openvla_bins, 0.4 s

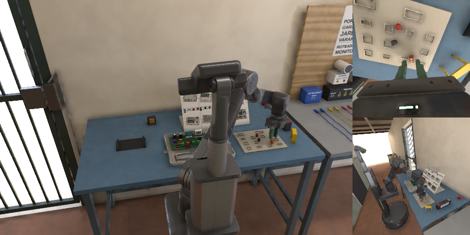R 534 102 1494, 2 85 53, 88 -26 38, 24. Base. Camera 1771, -3 -85 -53

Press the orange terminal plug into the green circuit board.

128 134 132 128 130 128 55 128 128 128
